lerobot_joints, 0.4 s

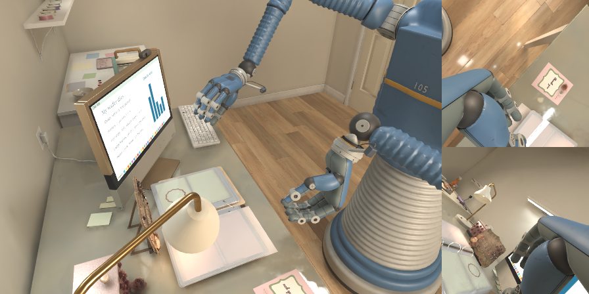R joints 119 37 13 92 -73 44 -3, 853 -324 213, 64 23 -73, 51 58 63, 60, tips 27 32 198, 37 118 200, 7 118 200, -22 119 194. L joints 52 35 118 111 31 89 46, 761 187 147, 93 -14 -35, 31 -23 92, 30, tips 26 -47 198, 37 -103 200, 7 -103 199, -22 -104 194. Torso joints 272. Camera 1159 733 815, -26 -79 -56, -94 33 -3
{"right_j1.pos": 118.7, "right_j2.pos": 36.7, "right_j3.pos": 12.6, "right_j4.pos": 92.0, "right_j5.pos": -72.7, "right_j6.pos": 43.7, "right_j7.pos": -3.4, "right_grip.pos": 39, "right_thumb_x.pos": 26.7, "right_thumb_y.pos": 32.0, "right_thumb_z.pos": 198.0, "right_index_x.pos": 36.8, "right_index_y.pos": 117.6, "right_index_z.pos": 199.7, "right_middle_x.pos": 7.2, "right_middle_y.pos": 117.7, "right_middle_z.pos": 199.7, "right_ring_x.pos": -21.8, "right_ring_y.pos": 119.0, "right_ring_z.pos": 193.8, "left_j1.pos": 51.9, "left_j2.pos": 34.9, "left_j3.pos": 118.5, "left_j4.pos": 110.7, "left_j5.pos": 31.4, "left_j6.pos": 89.4, "left_j7.pos": 45.9, "left_grip.pos": 20, "left_thumb_x.pos": 26.4, "left_thumb_y.pos": -46.9, "left_thumb_z.pos": 197.7, "left_index_x.pos": 36.7, "left_index_y.pos": -102.5, "left_index_z.pos": 199.5, "left_middle_x.pos": 7.3, "left_middle_y.pos": -102.9, "left_middle_z.pos": 199.4, "left_ring_x.pos": -21.9, "left_ring_y.pos": -103.6, "left_ring_z.pos": 193.8, "t1.pos": 272.5}

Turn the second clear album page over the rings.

{"done": true}
